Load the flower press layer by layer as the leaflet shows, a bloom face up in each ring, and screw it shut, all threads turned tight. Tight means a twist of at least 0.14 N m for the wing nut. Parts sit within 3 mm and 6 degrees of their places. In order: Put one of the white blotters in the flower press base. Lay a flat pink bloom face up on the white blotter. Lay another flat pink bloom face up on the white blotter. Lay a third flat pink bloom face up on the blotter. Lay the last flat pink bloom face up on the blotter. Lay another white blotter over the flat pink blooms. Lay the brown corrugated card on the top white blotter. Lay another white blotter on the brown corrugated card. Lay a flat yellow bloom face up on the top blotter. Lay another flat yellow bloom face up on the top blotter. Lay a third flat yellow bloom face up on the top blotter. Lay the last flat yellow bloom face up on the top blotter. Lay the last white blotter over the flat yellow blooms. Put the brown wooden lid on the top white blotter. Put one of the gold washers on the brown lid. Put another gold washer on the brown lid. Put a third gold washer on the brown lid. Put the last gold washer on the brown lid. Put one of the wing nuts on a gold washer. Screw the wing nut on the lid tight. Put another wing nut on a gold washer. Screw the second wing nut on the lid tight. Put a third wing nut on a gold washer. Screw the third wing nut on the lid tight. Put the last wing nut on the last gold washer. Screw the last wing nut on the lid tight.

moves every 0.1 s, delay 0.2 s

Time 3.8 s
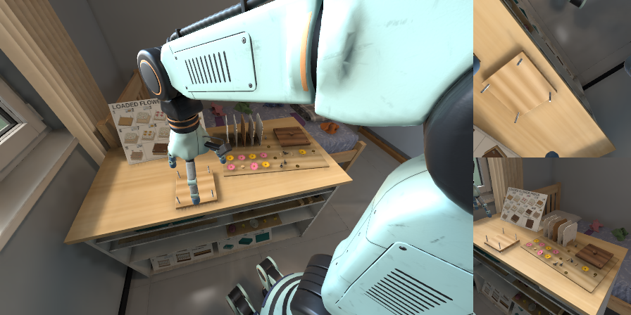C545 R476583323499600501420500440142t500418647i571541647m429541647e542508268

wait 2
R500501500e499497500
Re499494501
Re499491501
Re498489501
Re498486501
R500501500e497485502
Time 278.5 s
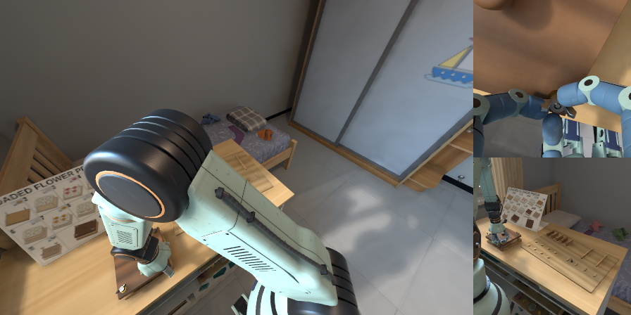C545 R437672288500600501590500543018t500485630i522503632m489506629e480534284

Rt500496499i500506500
Rt500501499i498503500
Rt500503499
hold
R500498500t500496500i504502501m495503500
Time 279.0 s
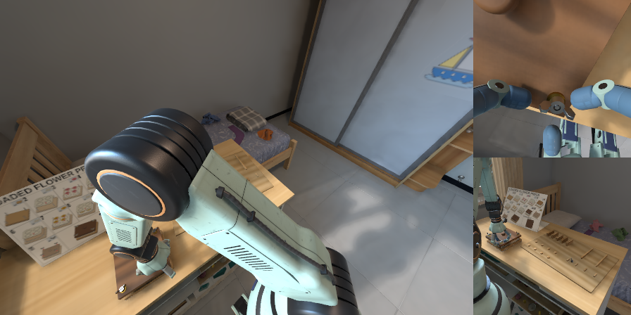C545 R436671289500600500590500544039t500471633i524513632m478513633e480534284

R500489500
R502479503500499500500i504502500
R510480517500494500500
R519488533500489500500
R526497545500485500500
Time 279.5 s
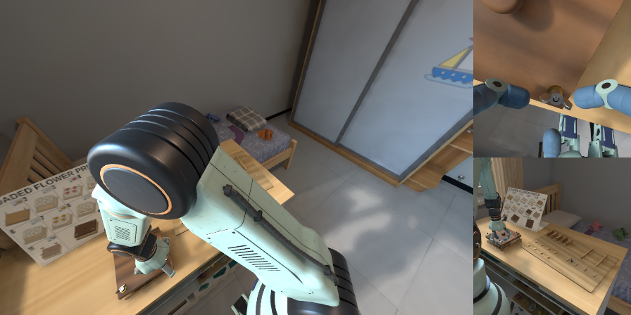C545 R437666289500600500590500545046t500469633i527515633m473516633e484531284

R528503550500482500500
R530506553500480499500
R529506552500480500500
R529506552501480500500
R529505552501479500500
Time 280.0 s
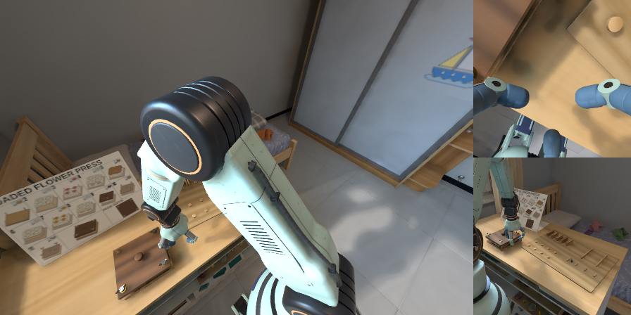C545 R450665313500600499573501569047t500469633i528516632m473516633e492529295

R529505551501480500500
R529506551501480500500
R529506552500480500500
R529506552500480499500
R529505551501480499500
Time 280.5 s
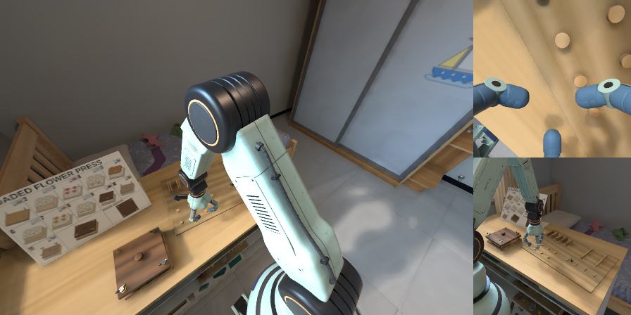C545 R467668342499600500541501591047t500469633i528516632m473516633e500532310

R529505552501479500500
R529506552501480500500
R529506552501480500500
R528505549501481500500
R524506543501483500500
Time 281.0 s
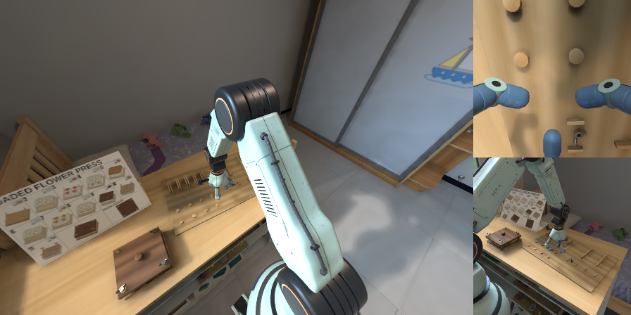C545 R483671371500600499504501600047t500469633i528516632m473516633e508539326

R516511529501487500500
R508514514501491500500
R503510506
hold
hold
